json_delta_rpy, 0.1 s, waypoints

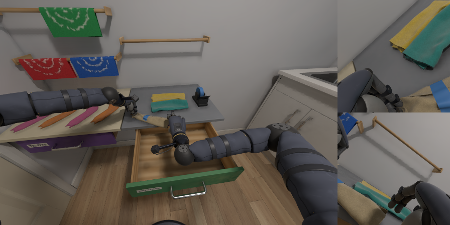R 560 -10 840, 72 13 -68, 68 5 73, 40, tips 15 19 124, 24 74 125, 6 74 126, -10 40 66, -21 39 59. L 661 205 829, 6 -8 -99, -99 13 -7, 0, tips 15 -39 125, 22 -51 126, 4 -51 125, -13 -60 121, -28 -49 109. Base. Head 0 39. Camera 136 0 1257, 78 0 -63, 0 -100 0

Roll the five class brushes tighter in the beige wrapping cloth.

{"right": {"position": {"x": -4.8, "y": 8.3, "z": -8.7}, "rotation": {"roll": 0.0, "pitch": -3.0, "yaw": -2.8}, "thumb": {"thumb_x": 0.1, "thumb_y": -0.2, "thumb_z": 0.0}, "index": {"index_x": 0.0, "index_y": 0.1, "index_z": 0.0}, "ring": {"ring_x": -0.1, "ring_y": 0.3, "ring_z": -0.6}, "little": {"little_x": -0.6, "little_y": -0.1, "little_z": -0.1}}, "left": {"position": {"x": 0.0, "y": 0.0, "z": -0.4}, "rotation": {"roll": 0.0, "pitch": -0.3, "yaw": 0.0}, "thumb": {"thumb_x": 1.0, "thumb_y": -15.9, "thumb_z": -5.5}, "index": {"index_x": -1.5, "index_y": 10.1, "index_z": -3.8}, "middle": {"middle_x": 0.3, "middle_y": 4.2, "middle_z": -2.1}, "ring": {"ring_x": 0.0, "ring_y": -0.4, "ring_z": -0.1}, "little": {"little_x": 0.1, "little_y": 0.0, "little_z": 0.0}}, "base": {"forward": -0.5, "left": 0.0, "turn_left": 0.0}, "head": {"pan": -0.7, "tilt": -0.2}}
